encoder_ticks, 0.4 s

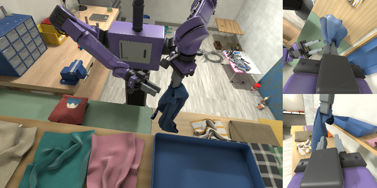R joints 137 17 51 121 -38 44 -54, 471 138 1198, 51 86 -3, 82 -47 34, 32. L joints 167 14 21 83 17 -108 173, 483 207 1274, 0 0 -100, 87 50 0, 5. Torso joints 774. Base. Camera 913 91 1686, -65 -2 -76, -11 99 6
3608,2245,2632,3428,1617,2544,1432,32,3946,2203,2285,2993,2246,818,4012,5,774,0,0,2048

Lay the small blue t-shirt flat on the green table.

3578,2186,2646,3350,1628,2530,1446,32,3946,2203,2285,2993,2247,817,4014,4,774,0,0,2048
